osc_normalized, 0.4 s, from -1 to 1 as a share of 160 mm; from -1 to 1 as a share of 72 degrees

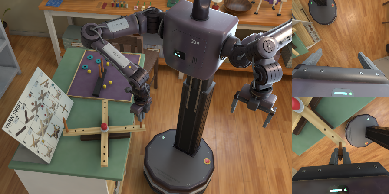R 332 -111 960, 0 0 -100, -100 5 0, 12. L 331 361 1291, 0 0 -100, 0 100 0, 110. Base. Camera 1098 418 2084, -58 -38 -72, -56 83 1

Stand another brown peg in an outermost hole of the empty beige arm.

[0.000, 0.000, 0.000, 0.000, 0.000, 0.000, 0.55, 0.000, 0.000, 0.000, 0.000, 0.000, 0.000, -1.00, 0.000, 0.000, 0.000]
